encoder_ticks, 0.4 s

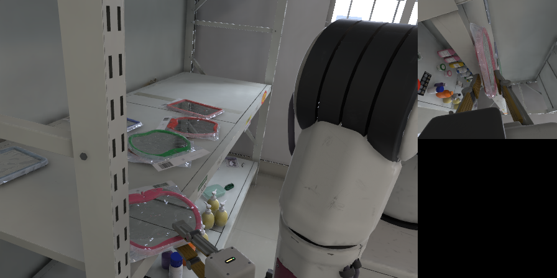R joints -64 69 119 99 -82 -82, 406 172 9, 80 -59 -12, 10 -7 99, 33. Camera 237 609 430, 27 -88 -40, -94 -32 9
1322,2833,3399,3176,1119,1111,33

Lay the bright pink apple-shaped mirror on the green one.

1322,2833,3400,3175,1118,1111,0
